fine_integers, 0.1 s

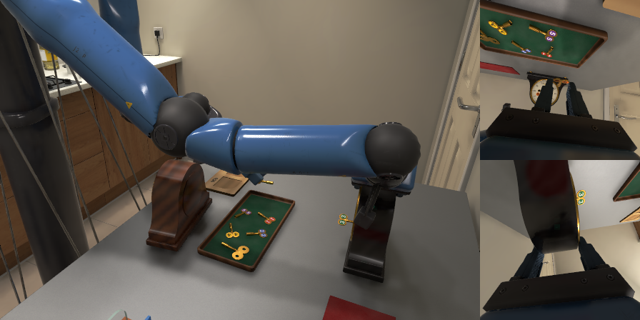R 712 -217 154, 27 72 -64, -94 34 0, 67. L 479 -83 98, 72 -28 -64, 36 93 0, 29. Base. Camera 471 -820 493, -5 90 -44, 100 5 0
71187,-21736,15427,-13495,19226,6251,6732,47927,-8338,9774,4163,22334,-1923,2851,0,0,0

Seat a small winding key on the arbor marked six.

71080,-21746,15197,-13508,19298,6357,5739,49993,-11307,13858,4112,22537,-1818,1876,6,-11,0
